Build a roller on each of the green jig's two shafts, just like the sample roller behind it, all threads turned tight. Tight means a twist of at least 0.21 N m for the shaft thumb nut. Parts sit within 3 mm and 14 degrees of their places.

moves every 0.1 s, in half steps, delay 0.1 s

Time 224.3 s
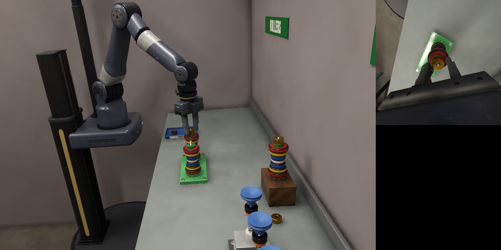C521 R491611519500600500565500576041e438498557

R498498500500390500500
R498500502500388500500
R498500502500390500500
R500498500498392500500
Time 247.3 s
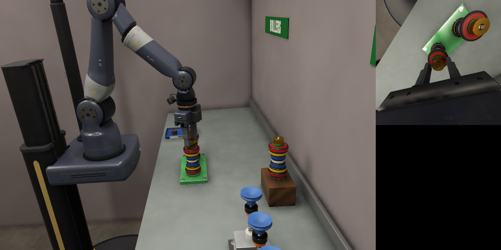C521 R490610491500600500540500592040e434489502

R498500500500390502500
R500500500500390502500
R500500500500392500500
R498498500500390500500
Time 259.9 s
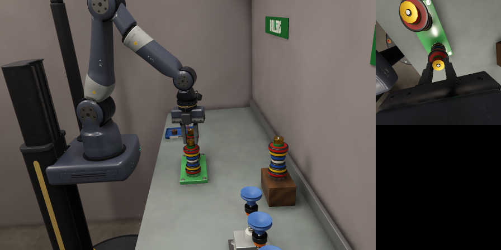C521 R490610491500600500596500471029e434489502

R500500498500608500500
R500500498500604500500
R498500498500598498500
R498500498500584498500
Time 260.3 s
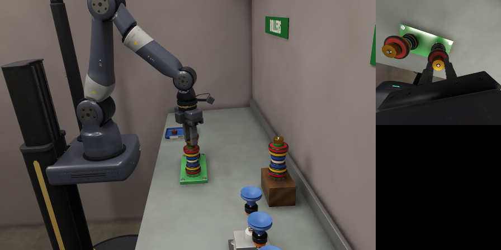C521 R490610491500600500547500412029e434489502

R498500498500568500500
R498500498500544500500
R498500498500520500500
hold
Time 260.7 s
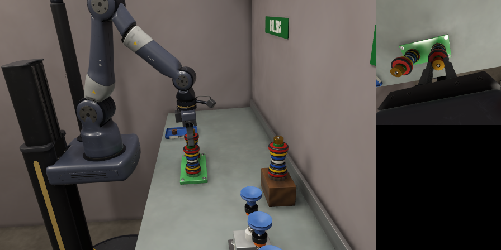C521 R490610491500600500505500400029e434489502

hold
R498500500500498500511
hold
hold
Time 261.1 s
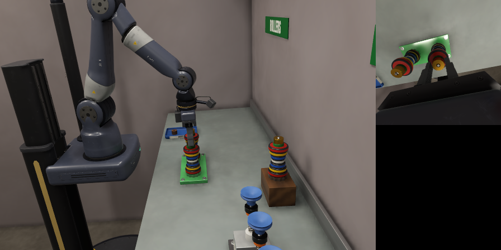C521 R490610491500600500504500400038e434489502

hold
R500500498500494500500
R500500498500470500500
R500500500500440500500
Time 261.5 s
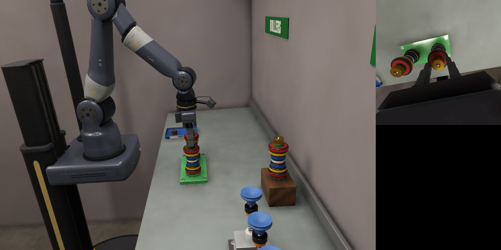C521 R490610491500600500509500400040e434489502

R498498500498412500500
R498498500498398500500
R500500500500394502500
R500500500500390502500
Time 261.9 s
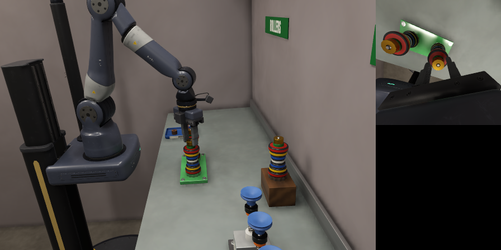C521 R490610491500600500562499421040e434489502

R500500500500390500500
R498498500500392500500
R498498498500392500500
R500500498500390500500
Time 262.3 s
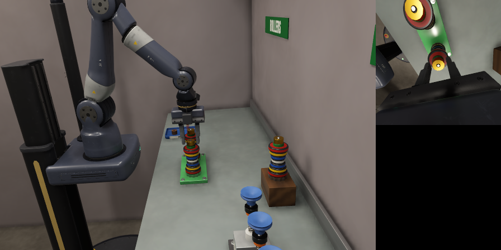C521 R490610491500600500600500502040e434489502

R500500500500390500500
R500500500500388500500
R498500500498390500500
R498500500498392500500
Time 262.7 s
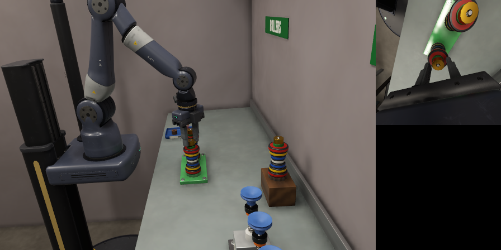C521 R490610491500600500573500569040e434489502

R498498500500390502500
R500498498500390502500
R500500498500390500500
R498500500500390500500
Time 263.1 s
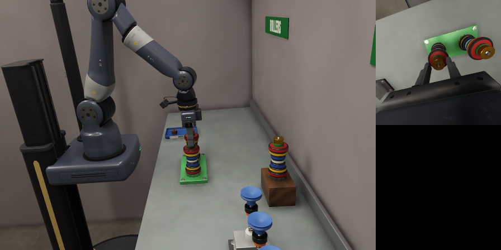C521 R490610491500600500499500600040e434489502

R498500500500392500500
R500500500500392500500
R500500500498390500500
R500498500498390500500
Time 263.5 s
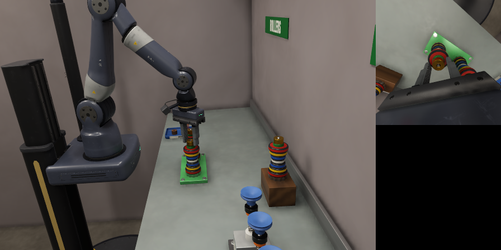C521 R490611491500600500419500559040e434489502

R498498500500390500500
R498500498500392500500
R498500498500390500500
R500500500500394500500
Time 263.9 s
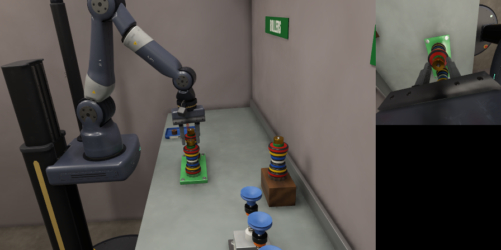C521 R490610491500600500402500480040e434489502

R500500500498398500500
R500498500498408500500
R498498500500424500500
R498500500500444500500
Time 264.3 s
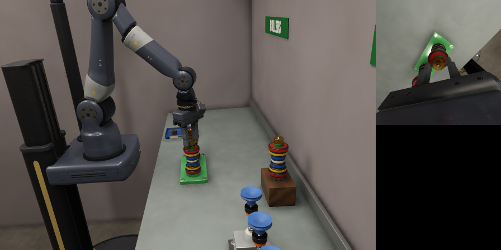C521 R490610491500600500441500420040e434489502

R500500500500470500500
R500500500500490500500
hold
R498500498500500500477
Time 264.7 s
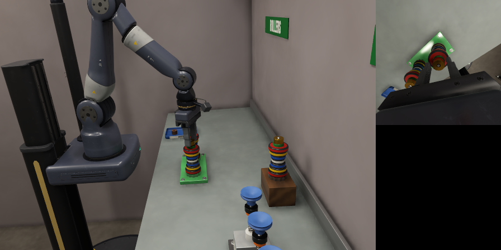C521 R490610491500600500458500409040e434489502

hold
hold
hold
R498498500500506500500
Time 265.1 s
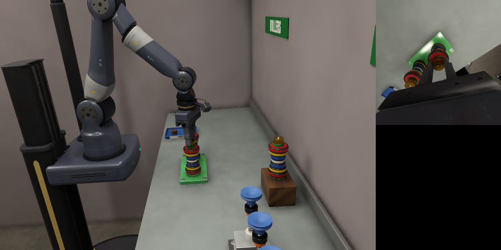C521 R490611491500600500458500409029e434489502

R498498500500532500500
R498498500500562500500
R498498500500586500500
R498498500500602500500
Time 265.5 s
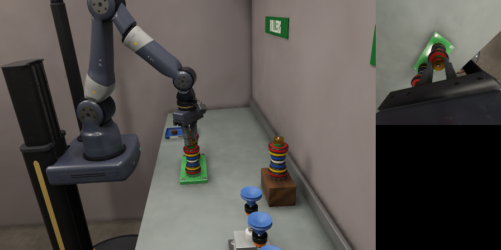C521 R490611491500600500437500422029e434489502

R500498500502606500500
R500498500502608498500
R500498500500610498500
R500498500500610500500
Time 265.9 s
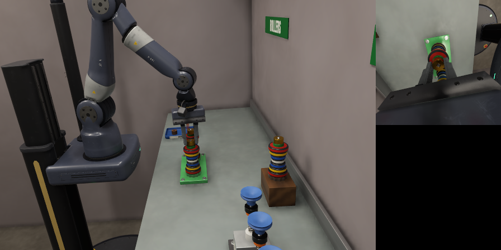C521 R490611491500600500400500501029e434489502

R500498500500608498500
R500498500500608498500
R500498500500610498500
R500498500500610498500
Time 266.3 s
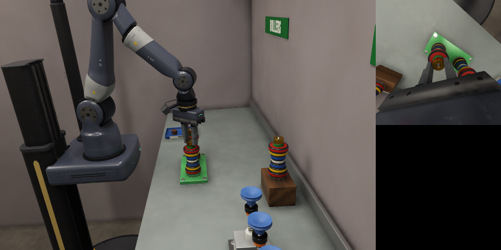C521 R490611491500600500433500574029e434489502

R500498500500610498500
R500498500500610498500
R500498500502610498500
R500498498502608500500
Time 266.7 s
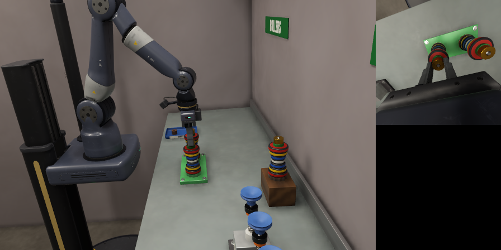C521 R490611491500600500509500600029e434489502

R500498498502610500500
R500498498500612498500
R500498498500610498500
R500498498500610498500
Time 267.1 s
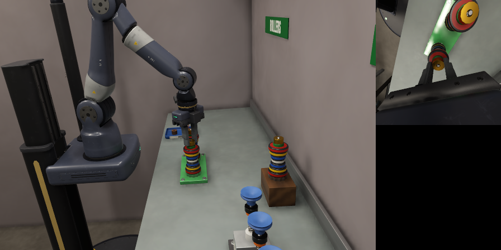C521 R490611491500600500580500560029e434489502

R500498498500608498500
R500498498500610498500
R500498498500610498500
R500500498500608498500
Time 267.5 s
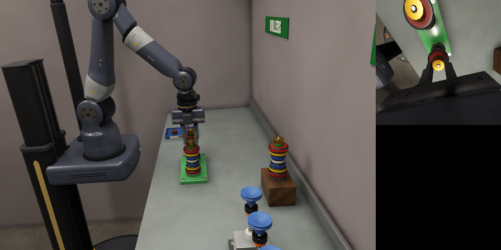C521 R490611491499600500598501482029e435489502

R500498498500610498500
R500498498500608498500
R500498498500602498500
R500498498500590498500
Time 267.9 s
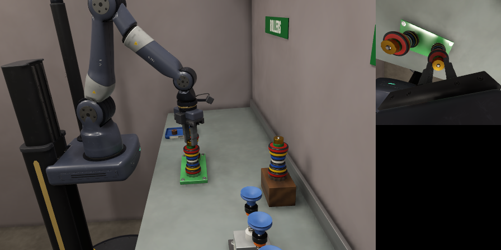C521 R490611491500600500554500416029e435489502

R498498498500574500500
R498498498500556500500
R498498498500532500500
hold
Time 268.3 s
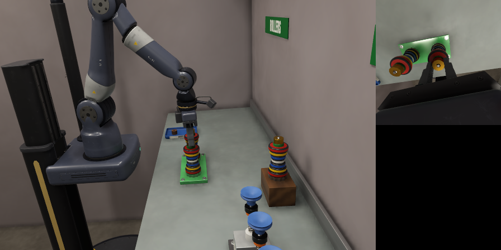C521 R490611491500600500506500400029e434489502

R498498500500502500500
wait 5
R498498498
hold
hold
R498498498500500500511
hold
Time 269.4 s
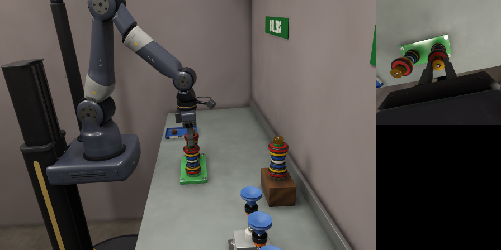C521 R490611491500600500504500400029e434489502

hold
hold
R498500500500482500500
R498500500500454500500
